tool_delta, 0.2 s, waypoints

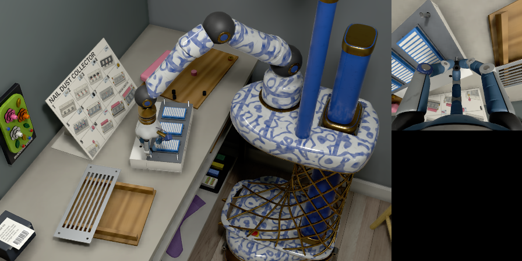R -179 1362 1266, -2 100 0, -92 -1 -39, 11, tips 0 -14 145, 12 6 145, -12 6 145. Base. Camera 1462, -1 71 71, 100 1 0

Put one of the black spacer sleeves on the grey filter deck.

R500500509500500500489t500506497i493496496m506495496 B500500500
